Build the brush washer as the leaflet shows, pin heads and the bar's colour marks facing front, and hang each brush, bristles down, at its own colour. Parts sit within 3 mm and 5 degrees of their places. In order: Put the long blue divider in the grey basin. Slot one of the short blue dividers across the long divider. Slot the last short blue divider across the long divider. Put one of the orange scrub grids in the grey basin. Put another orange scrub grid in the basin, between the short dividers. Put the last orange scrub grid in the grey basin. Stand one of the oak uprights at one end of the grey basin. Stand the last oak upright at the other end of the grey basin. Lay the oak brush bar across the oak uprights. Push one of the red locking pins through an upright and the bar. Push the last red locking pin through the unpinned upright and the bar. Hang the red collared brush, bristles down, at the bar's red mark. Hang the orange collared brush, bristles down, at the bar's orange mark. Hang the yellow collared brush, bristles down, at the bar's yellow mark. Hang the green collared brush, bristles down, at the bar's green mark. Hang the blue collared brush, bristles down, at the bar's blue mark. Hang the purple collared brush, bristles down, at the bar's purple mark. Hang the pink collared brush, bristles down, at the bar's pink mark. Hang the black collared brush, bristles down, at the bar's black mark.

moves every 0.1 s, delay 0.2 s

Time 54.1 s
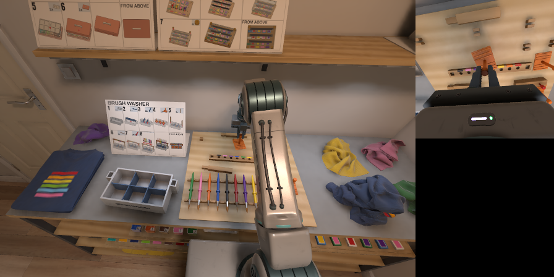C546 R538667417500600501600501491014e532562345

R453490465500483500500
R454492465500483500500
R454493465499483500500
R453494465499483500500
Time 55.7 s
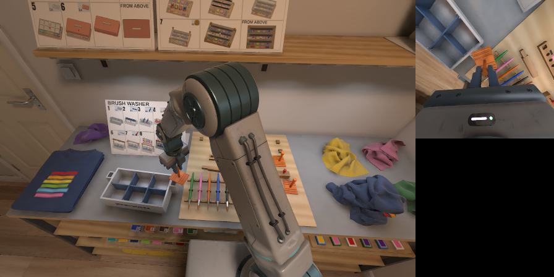C546 R464661360500600500565500576014e504539313

R455502466500484500500
R464502472500487500500
R474502480500491500500
R487501490500495501500
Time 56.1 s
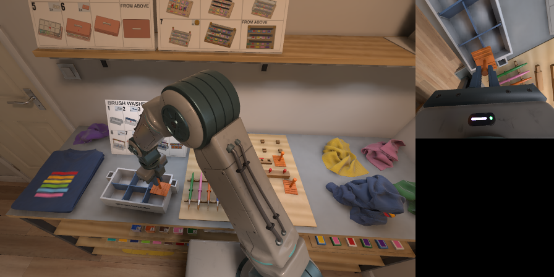C546 R448661348499600500548500588014e496540308

hold
hold
hold
hold
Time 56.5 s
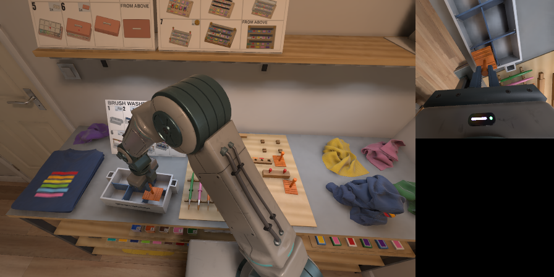C546 R441662342499600500540500592014e493541307

R500506500499500499500
R500512500
R500519500
R500522500
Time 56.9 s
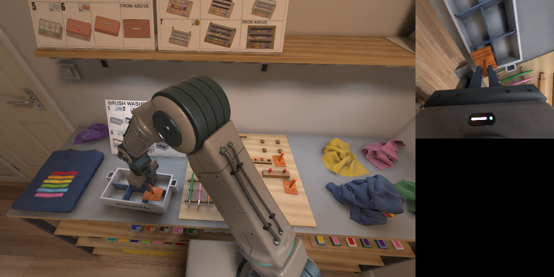C546 R441663343500600499540501592014e492541307

R501525500
R501526500
R501526500
R500524500
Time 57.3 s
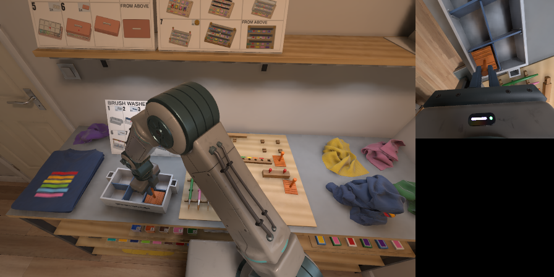C546 R441671343500600499540501592014e489546311

R500520501
R500515500
R500508500
hold
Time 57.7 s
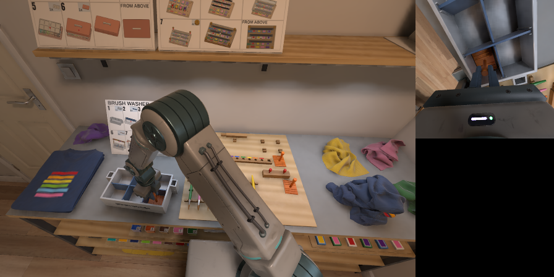C546 R441681342500600499540501592014e485551314

hold
R501500500500500500516
hold
hold
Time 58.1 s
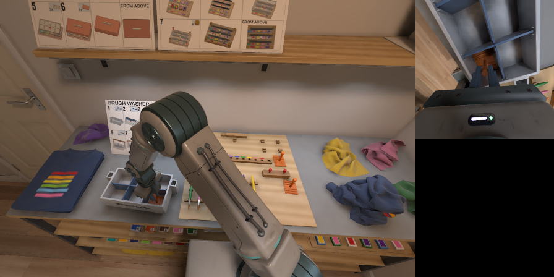C546 R441683343500600499540501592016e484553314

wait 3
R502485500
R507472501
R525470503
R544481505
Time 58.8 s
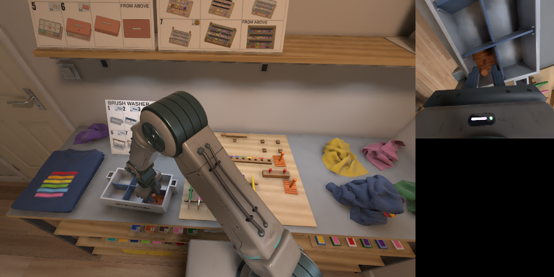C546 R441681342500600499540501592030e485551314

R555491507
R558496507500499500503
R558499507
R559499507
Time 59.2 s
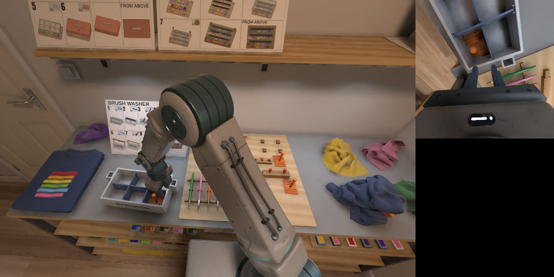C546 R453673344499600499540501592030e496542313

R558499507
R558499507
R558499507
R559499507500500499504
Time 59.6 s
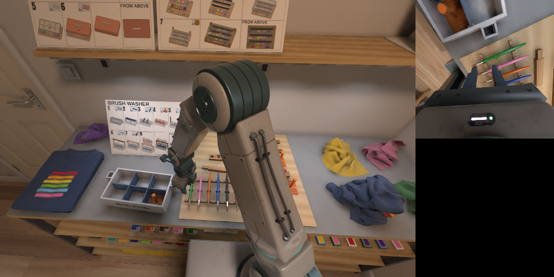C546 R479672347499600500539501592033e509537314

R559499507
R558499507
R558499507500499500500
R558499507500499500503
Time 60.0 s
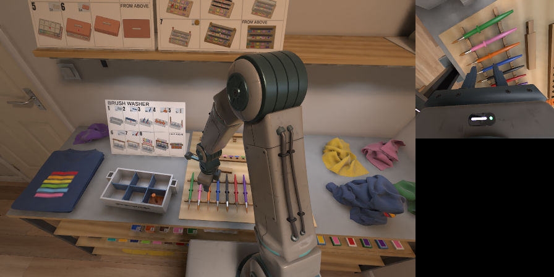C546 R502672350500600500539500592037e522535316

R558499507
R558499507
R558499507
R558499507500500500503e531501498
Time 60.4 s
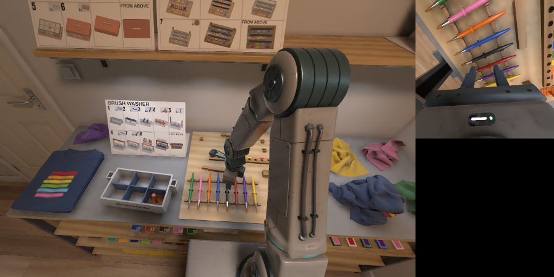C546 R525671354499600500538500592040e537533317

R558499507
R558499507
R559499507
R559499508
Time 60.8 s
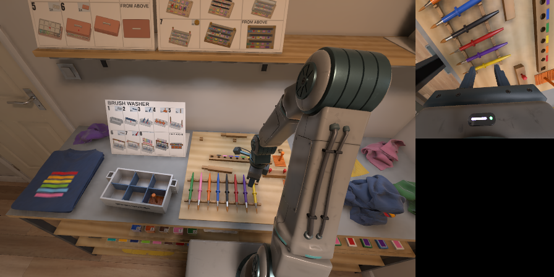C546 R548671357499600500538500592043e550534316

R558499507
R558499507501499499500
R558499507
R555499507
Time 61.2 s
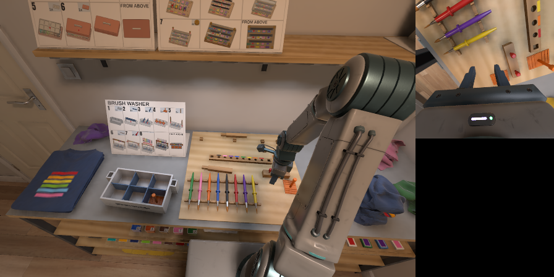C546 R572670360499600500538501592043e564537315

R545499505500500500500
R532499504
R517499502
hold
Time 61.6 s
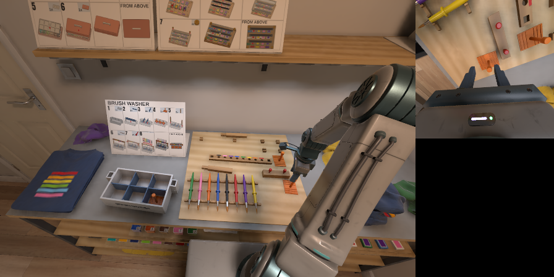C546 R593670362499600501537500593043e575540313

hold
hold
hold
R499510501
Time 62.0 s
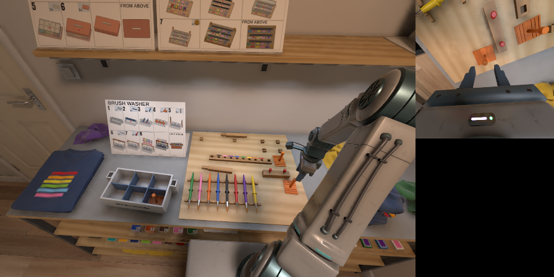C546 R598670363499600501537500593043e578541313

R499520501
R499525500
R500522500
R500519499
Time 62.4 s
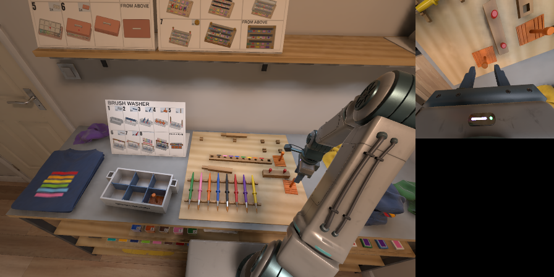C546 R598674363499600501537500593043e579543315

R500516500
R500509500
R500503500
hold
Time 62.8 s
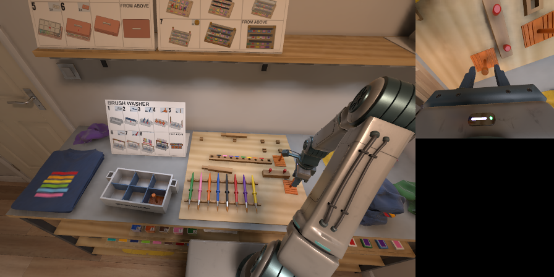C546 R597682363499600500537500593043e581548319

R500500500500500500460
R500500500500500500460
R500500500500500500468
hold
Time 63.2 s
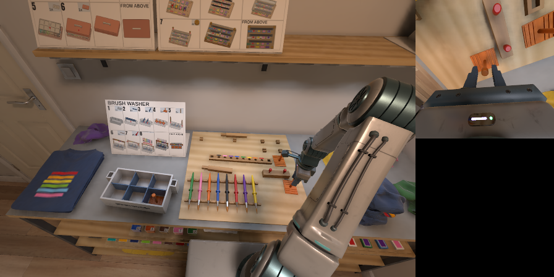C546 R598683363500600501537500593017e581549320

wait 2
R497484500
R492470499500502500500
R476466498500506500500
R459474496500511500500
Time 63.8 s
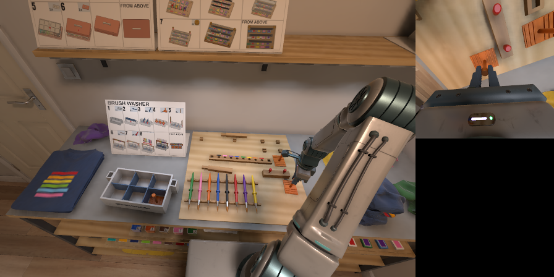C546 R598682363500600501537500593014e581548319

R446484496499513500500
R442490495499515500500
R441493494500515501500
R441494494500515501500
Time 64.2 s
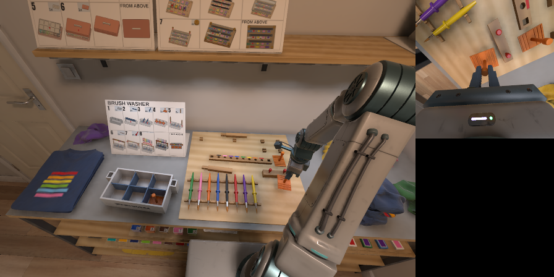C546 R583670362500600501549499587014e569538314

R440494494500515501500
R440494495500515500500
R441493495500515500500
R441493494500515500500
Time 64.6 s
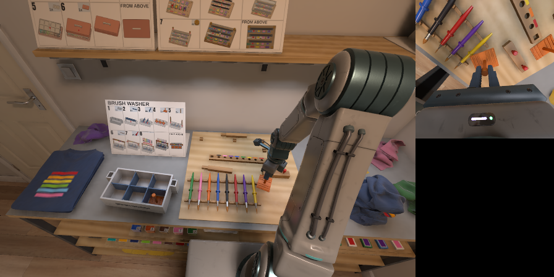C546 R559667359499600501566500575014e554533314

R441494494500515501500
R441494495499515501500
R442494495499516501500
R441493495500515500500
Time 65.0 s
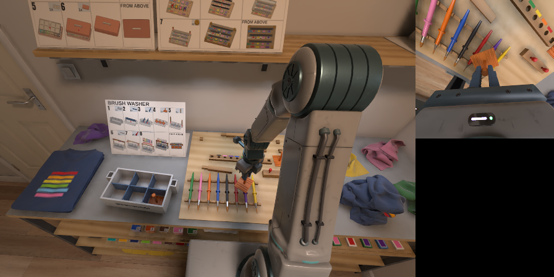C546 R536665357500600501580500560014e539530312

R441494494500515500500
R441494495500515500500
R441494495500516501500
R441494495500515501500
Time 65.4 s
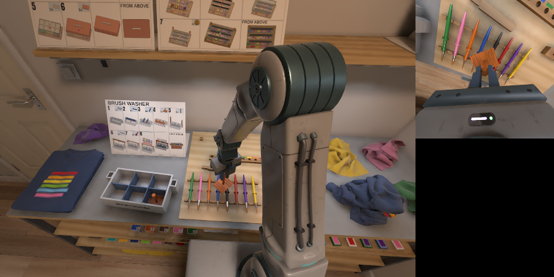C546 R512662355500600500591500542014e526530309

R441494494500515500500
R441494495500515500500e467506491
R441494495500515500500
R441493495500515501500
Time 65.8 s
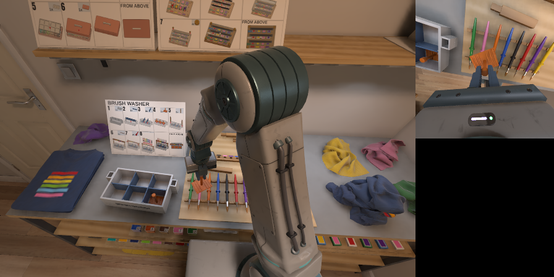C546 R492660353500600500597500524014e514531306

R441493495500515501500
R441494495500515501500
R440494494500515500500
R441494494500516500500
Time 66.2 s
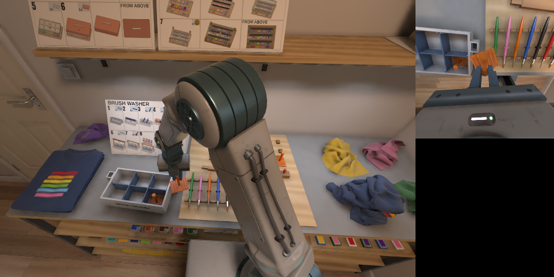C546 R465657350500600500600500500014e501534303

R441494495500516500500
R442496495501515501500
R442501495501514501500
R446507495500514501500
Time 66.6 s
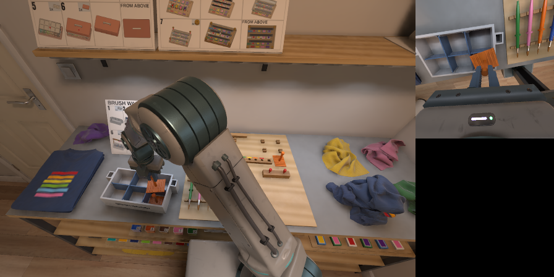C546 R441655348500600500598500479014e489540300

R462516497500510500500
R481521499500505500500
R495515500
hold
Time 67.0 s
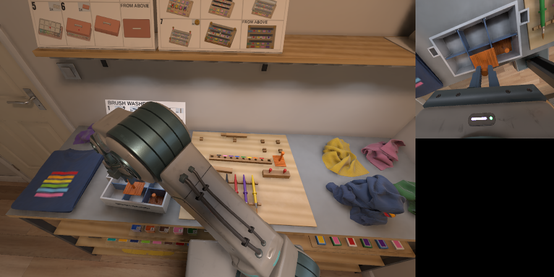C546 R422656346500600500593500462014e477549299

R501500500
hold
hold
R501506500
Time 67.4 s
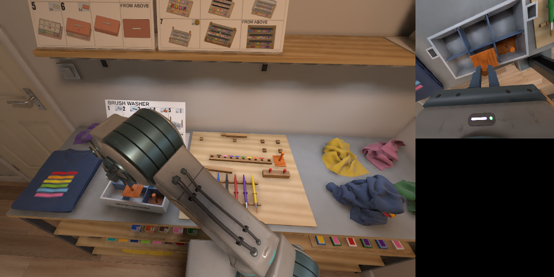C546 R419661346500600500592500460014e474552300

R501513500
R501520500
R500522501
R500524500
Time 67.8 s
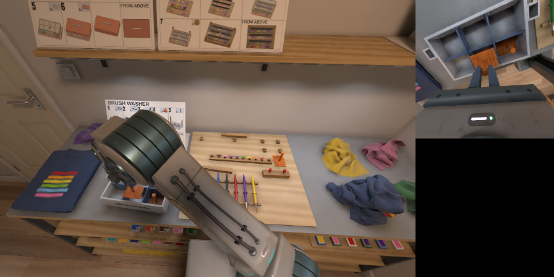C546 R419665346500600500592500460014e474553301

R500526500
R500526500
R500525500
R500520500
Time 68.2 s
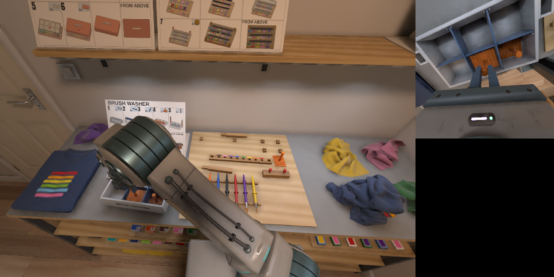C546 R419675346500600500592500460014e471558303

R500515500
R501508500
hold
hold
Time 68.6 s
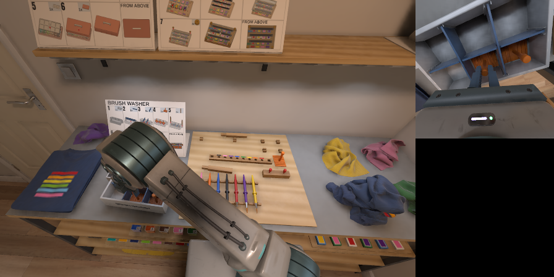C546 R419683346500600500592500460014e468562305

R500500500500500500516
hold
R500500500
hold
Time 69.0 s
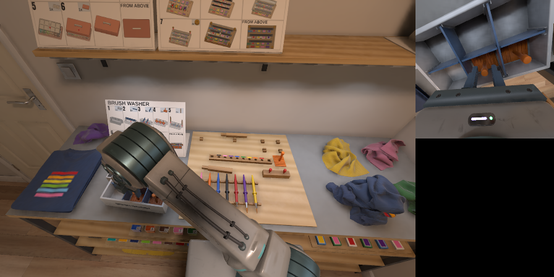C546 R419683346500600500592500460030e468563305

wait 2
R503485500
R508471502
R524470508
R543482513500501500500
R555492518500502500500
